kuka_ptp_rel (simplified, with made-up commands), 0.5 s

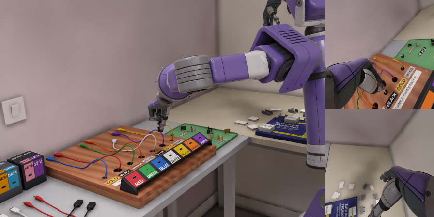R joints 134 27 -90 16 -95 106 -171, 562 -368 437, -44 18 -88, 83 -29 -47, 96, tips 15 -12 123, 21 106 124, 4 106 125, -13 107 122. L joints 46 94 -47 120 55 -37 44, 431 381 142, 7 0 -100, -100 4 -7, 0, tips 15 -40 124, 17 -53 126, 7 -44 68, -10 -41 61. Torso joints 490. Base. Camera -763 1141 645, 80 -52 -29, -55 -83 -5

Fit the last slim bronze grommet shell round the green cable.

R: PTP_REL {A1 -0.99, A2 0.17, A3 0.02, A4 0.41, A5 0.12, A6 -0.38, A7 0.28}
L: PTP_REL {A1 0.99, A2 10.29, A3 -12.87, A4 -13.64, A5 41.32, A6 21.18, A7 -43.88}
L: SET_thumb({thumb_x 1.6, thumb_y -1.2, thumb_z -0.7})
L: SET_index({index_x -0.5, index_y 2.3, index_z 0.5})
L: SET_middle({middle_x 0.0, middle_y 0.0, middle_z -1.6})
L: SET_ring({ring_x 0.0, ring_y -1.0, ring_z -0.9})
SET_torso({t1 3.3})
